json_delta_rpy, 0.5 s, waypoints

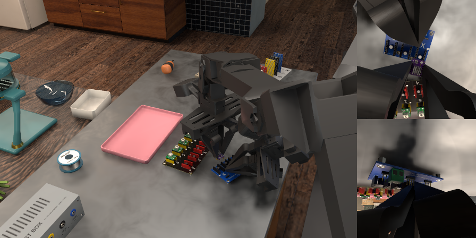R 345 52 21, 78 10 -62, -30 93 -22, 0. L 375 47 56, -4 0 -100, 44 90 -2, 14. Camera 183 592 550, 37 -73 -58, -90 -43 -5

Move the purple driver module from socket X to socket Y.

{"right": {"position": {"x": 0.0, "y": -0.2, "z": 0.2}}, "left": {"position": {"x": -2.7, "y": -5.5, "z": 2.1}, "rotation": {"roll": 0.2, "pitch": 0.0, "yaw": 0.1}, "grip": 0.07}}
